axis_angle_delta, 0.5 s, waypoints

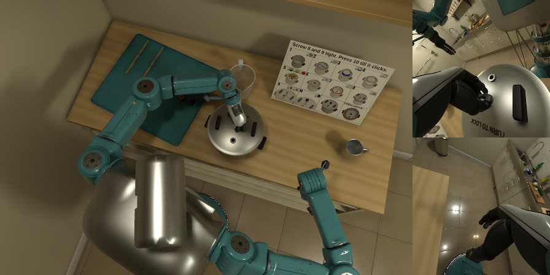R 330 -382 237, 14 27 -95, -41 -86 -30, 66, tips 15 7 124, 21 88 125, 4 88 125. L 464 -21 189, 2 -2 -100, 50 87 -1, 13, tips 15 -32 124, 24 -61 126, 6 -59 125. Base. Camera 60 -190 1395, 23 19 -95, 51 -86 -5

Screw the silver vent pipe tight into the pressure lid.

right position: 0.0 0.0 0.0; gripper: 6.6; thumb: -0.1 -0.1 0.0; index: 0.0 0.0 0.0; middle: 0.0 0.0 0.0
left position: -0.2 0.2 0.0; rotation: 0.82 0.58 0.02 1.6; gripper: 1.6; thumb: 0.0 0.1 0.0; index: 0.0 -0.1 0.0; middle: 0.0 -0.1 0.0
base: 0.0 0.0 0.0
